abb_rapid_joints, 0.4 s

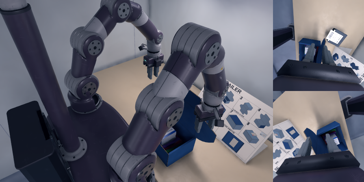R joints -9 36 -7 119 0 30 -64, 436 -132 293, 2 0 -100, -95 31 -2, 50. L joints 10 21 24 93 0 42 -100, 452 259 312, -1 0 -100, 100 0 -1, 28. Torso joints 906. Base. Camera -62 -437 951, 38 65 -66, 85 -53 -3
T_ROB_R: MoveAbsJ [-8.6,36.3,-7.0,119.0,0.0,30.3,-63.6], vmax, fine, tool0;
T_ROB_R: g_MoveTo 50.0;
T_ROB_L: MoveAbsJ [10.1,21.0,24.0,93.3,0.1,42.3,-100.4], vmax, fine, tool0;
T_ROB_L: g_MoveTo 28.1;
Set_torso [906.3];
Set_base [0.0,0.0,0.0];

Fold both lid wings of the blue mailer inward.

T_ROB_R: MoveAbsJ [-6.5,41.9,-8.6,109.2,0.0,37.6,-80.3], vmax, fine, tool0;
T_ROB_R: g_MoveTo 42.0;
T_ROB_L: MoveAbsJ [8.0,26.5,23.2,88.1,0.2,42.7,-98.3], vmax, fine, tool0;
